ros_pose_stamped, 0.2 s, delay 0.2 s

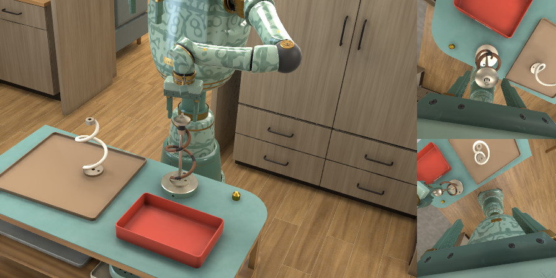R 285 24 518, 0 0 -100, 0 -100 0, 110. L 364 274 282, 0 0 -100, 50 -86 0, 68. Base. Camera 1405 1222 1108, -66 -53 -54, -66 75 6
right_pose: {position: {x: 0.2846, y: 0.0235, z: 0.5180}, orientation: {x: 1.000, y: 0.000, z: -0.001, w: 0.001}}
right_gripper: {position: 0.1100}
left_pose: {position: {x: 0.3641, y: 0.2739, z: 0.2823}, orientation: {x: -0.966, y: -0.260, z: -0.001, w: 0.002}}
left_gripper: {position: 0.0681}
base: {forward: 0.0000, left: 0.0000, turn_left: 0.000}

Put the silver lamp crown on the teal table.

right_pose: {position: {x: 0.2845, y: 0.0235, z: 0.5180}, orientation: {x: 1.000, y: 0.000, z: -0.001, w: 0.001}}
left_pose: {position: {x: 0.3636, y: 0.2735, z: 0.2749}, orientation: {x: -0.966, y: -0.260, z: -0.002, w: 0.001}}
